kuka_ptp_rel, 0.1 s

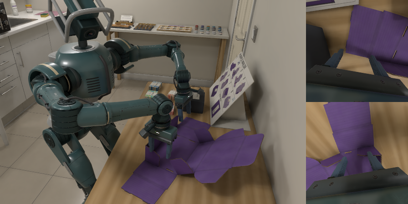R joints 100 29 -102 91 -81 83 -30, 489 -113 86, -1 1 -100, -100 -1 1, 61. L joints 89 60 -97 116 -101 77 -123, 434 244 35, 15 -2 -99, -1 -100 2, 80. Torso joints 309. Base. Camera 822 -729 706, -44 74 -50, 85 52 1

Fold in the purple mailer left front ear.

R: PTP_REL {A1 0.02, A2 0.00, A3 0.01, A4 -0.05, A5 0.04, A6 0.03, A7 -0.06}
R: GRIP(62.0)
L: PTP_REL {A1 -0.37, A2 1.01, A3 0.15, A4 2.62, A5 -0.68, A6 0.38, A7 1.64}
